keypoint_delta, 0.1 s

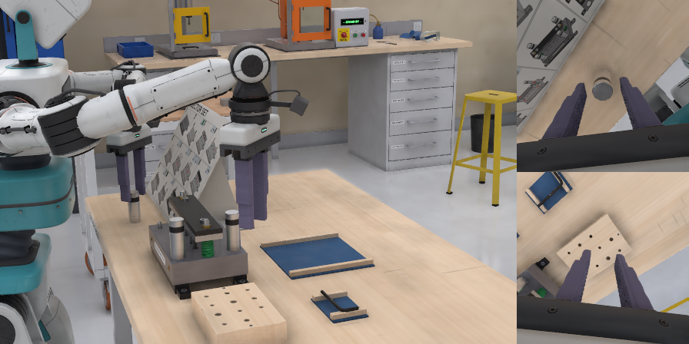R -20 416 1226, 0 100 0, -45 0 -89, 38. L -331 560 1861, 0 100 0, -44 0 -90, 53. Base. Camera 636, -1 27 96, 100 3 0

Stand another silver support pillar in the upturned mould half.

R500500500 L499500500520500536484500464 B500500500
